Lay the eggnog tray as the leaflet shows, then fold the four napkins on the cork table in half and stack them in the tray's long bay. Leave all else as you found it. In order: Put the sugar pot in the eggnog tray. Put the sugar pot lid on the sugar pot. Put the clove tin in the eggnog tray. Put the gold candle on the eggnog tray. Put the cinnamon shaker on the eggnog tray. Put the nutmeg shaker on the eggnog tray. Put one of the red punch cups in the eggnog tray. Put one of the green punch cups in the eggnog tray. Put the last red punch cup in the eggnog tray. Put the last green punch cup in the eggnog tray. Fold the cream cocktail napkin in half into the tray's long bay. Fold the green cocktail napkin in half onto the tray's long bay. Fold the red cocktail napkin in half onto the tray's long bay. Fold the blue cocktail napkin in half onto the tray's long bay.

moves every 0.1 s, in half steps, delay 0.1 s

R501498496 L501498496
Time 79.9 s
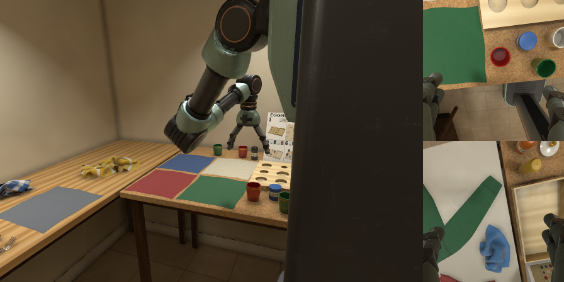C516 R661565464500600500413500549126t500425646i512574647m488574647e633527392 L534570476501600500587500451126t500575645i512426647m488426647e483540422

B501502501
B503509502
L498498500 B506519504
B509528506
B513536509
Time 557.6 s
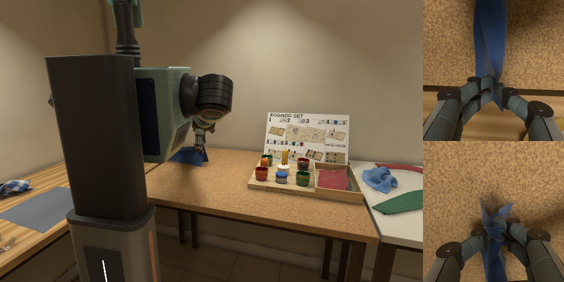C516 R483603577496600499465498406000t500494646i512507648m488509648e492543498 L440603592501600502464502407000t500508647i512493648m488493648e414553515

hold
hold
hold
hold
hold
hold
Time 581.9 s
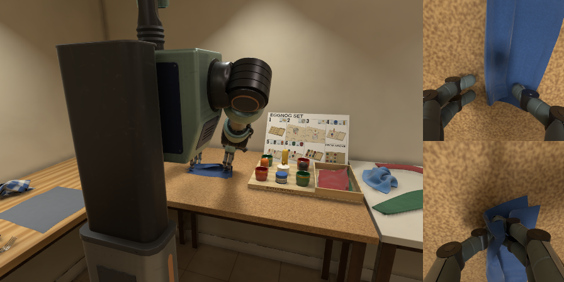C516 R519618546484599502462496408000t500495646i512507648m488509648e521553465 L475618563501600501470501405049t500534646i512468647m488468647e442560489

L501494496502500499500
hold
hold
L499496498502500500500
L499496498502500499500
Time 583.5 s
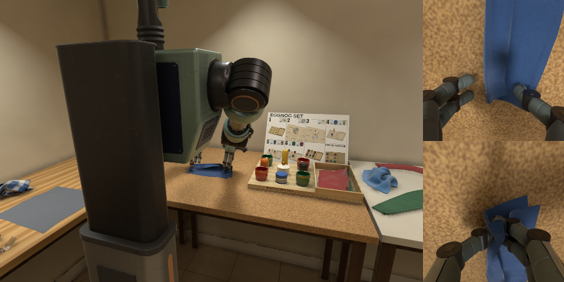C516 R519618546484599502462496408000t500495646i512507648m488509648e521553465 L475617562502600504470504405052t500535646i512466647m488466647e441562487

L500512494
L500510494
L500508494
L497506495
hold
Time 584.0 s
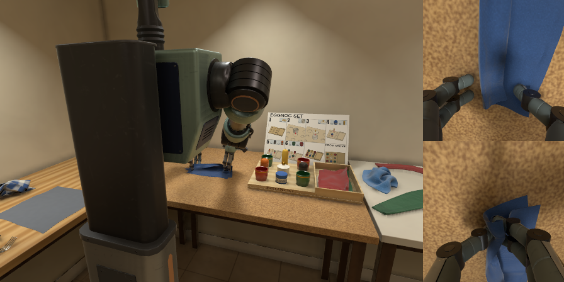C516 R519618546484599502462496408000t500495646i512507648m488509648e521553465 L475620561502600504470504405052t500535646i512466647m488466647e441563486

L499500498
hold
hold
L500500498t500504500i500496500m500496500
L501500496t500514500i500488500m500488500
L501500494t500526499i500480500m500480500
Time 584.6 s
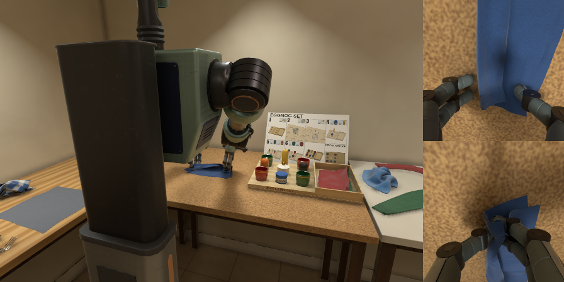C516 R519618546484599502462496408000t500495646i512507648m488509648e521552465 L475621561501600504470504405054t500536645i512465647m488465647e441563486

L502500492t500533497i500475499m500475499
Lt500542492i500473499m500472499
L501500494t500533492i500481500m500481500
L501498496502500499500t500514498
L501498494t500496505i500493500m500494500
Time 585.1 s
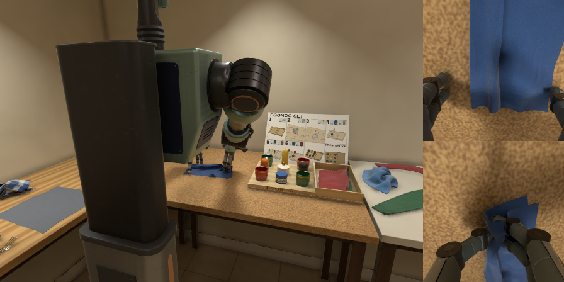C516 R519618546484599502462496408000t500495646i512507648m488509648e521552465 L476621560502600504470504405126t500584639i512431647m488431647e441564485

Lt500492506
L501498494t500493504
Lt500494503m500499500
L501498496t500494502
L501498496
L503500495t500495502
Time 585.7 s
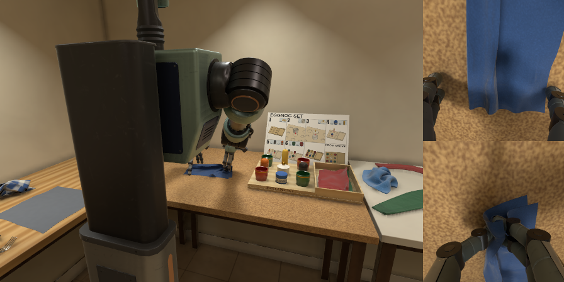C516 R519618545484599502462496407000t500495646i512507648m488509648e521552465 L476621559502600504470505405126t500578645i512426647m488426647e441565484

Lt500496501
L501500494
L503500495
L503498495
L503498495t500498501
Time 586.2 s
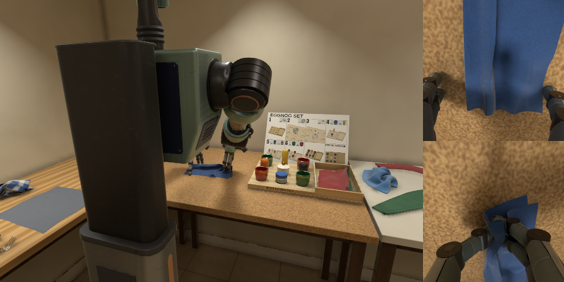C516 R519618546484599502462496407000t500495646i512507648m488509648e521552465 L476621559502600504470505405126t500574645i512426647m488426647e442565483

L503500495t500499501
L503500495
L504500493t500500501
L504500493
L504500493t500501500
